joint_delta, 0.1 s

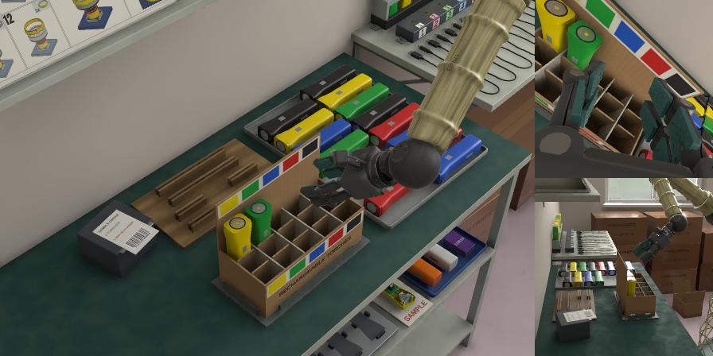R joints 131 24 44 117 -121 -68 102, 797 -121 1034, 73 -28 -62, -16 -96 24, 54. Torso joints 604. Base. Camera 601 983 2108, 19 -70 -69, -97 -26 -1

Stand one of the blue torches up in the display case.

R549571475543580554336490 T499
